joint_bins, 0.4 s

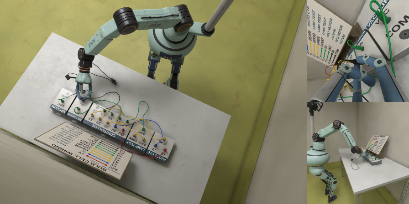R joints 62 56 87 101 59 46, 450 -508 93, 90 -1 -44, -44 12 -89, 18, tips 0 29 101, 8 1 142, -14 5 144. Torso joints 269. Base. Camera 889 -211 1531, -31 8 -95, -9 99 11

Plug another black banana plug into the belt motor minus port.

128 131 127 130 128 125 5 128 128 128 128 128 128 128 128 128 128 128 128 128
